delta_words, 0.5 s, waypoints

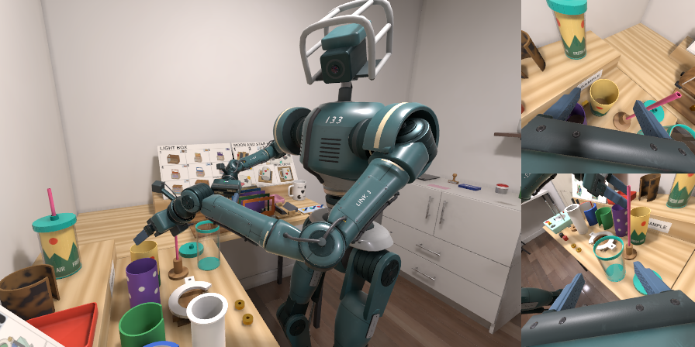R -149 336 866, -17 53 -83, -98 1 21, 88. L -292 324 630, -69 62 36, 46 0 89, 94. Base. Camera 517, 0 23 97, 100 -2 0

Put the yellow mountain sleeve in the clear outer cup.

R right 0 L left 7 down 3 near 1 ccw 2 B500500500
